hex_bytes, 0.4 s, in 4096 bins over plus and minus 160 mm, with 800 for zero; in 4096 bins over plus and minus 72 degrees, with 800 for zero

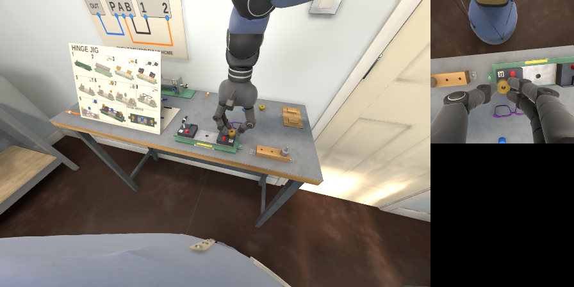R 61 343 373, -1 100 -1, -91 0 41, 16, tips 0 -20 176, 15 19 177, -15 19 178. Base. Camera 426, 0 75 66, 100 0 0

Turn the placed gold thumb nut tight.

8128067FB7F47FABDFFE98008008008008008008007EC7F3800800800
